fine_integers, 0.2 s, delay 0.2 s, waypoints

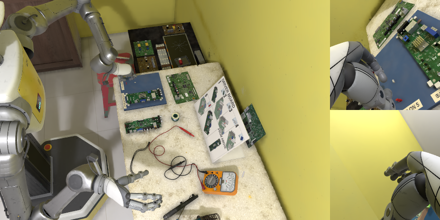R 482 -441 393, 98 9 -18, 15 -92 36, 104, tips 9 -10 133, 25 112 135, 7 113 135, -11 113 131. L 488 268 66, 7 25 -97, -100 0 -7, 5, tips 17 -35 122, 19 -67 124, 7 -47 80, -11 -43 71. Base. Camera 437 -728 1279, 14 53 -84, 97 -22 3
48194,-44119,39310,22223,5336,18787,10370,876,-996,13307,2490,11224,13492,653,11268,13534,-1139,11308,13135,48782,26848,6579,-20638,20497,1834,518,1715,-3530,12230,1868,-6662,12401,703,-4674,7981,-1073,-4347,7139,0,0,0

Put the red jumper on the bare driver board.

48218,-44167,39291,22219,5333,18794,10370,877,-993,13308,2491,11221,13493,655,11266,13535,-1140,11305,13136,46816,28119,6579,-19951,19973,2643,524,1727,-3580,12289,1870,-6572,12304,698,-4684,8033,-1073,-4350,7184,-6,-50,-2
